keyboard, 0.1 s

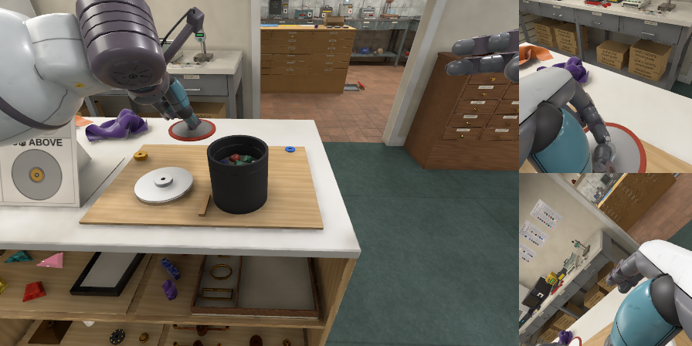R 246 55 282, -94 18 29, 32 10 94, 119, tips 21 -14 152, 30 130 154, 6 130 155. L -153 225 500, 35 86 36, 72 0 -70, 0, tips 24 -45 134, 28 -66 136, 9 -56 78. Camera 1255, 0 58 81, 100 0 0

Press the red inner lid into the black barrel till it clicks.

L> d11 r9 s13 e4
